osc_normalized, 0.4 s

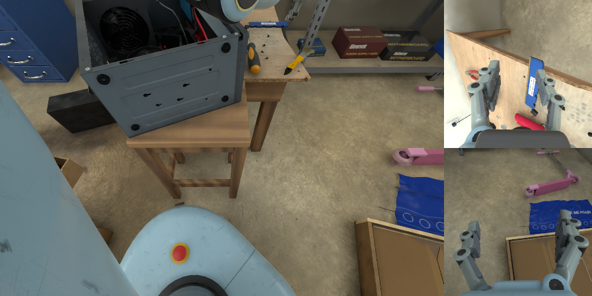R 526 -268 431, 83 21 -52, 36 -91 20, 104. L 781 377 508, 49 48 -73, -51 -52 -69, 55. Camera 140 47 789, 36 36 -86, 70 -71 0

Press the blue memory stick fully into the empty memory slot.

[0.000, 0.000, 0.000, 0.000, 0.000, 0.000, -1.00, 0.003, 0.000, -0.096, -0.010, -0.010, -0.014, -0.06]
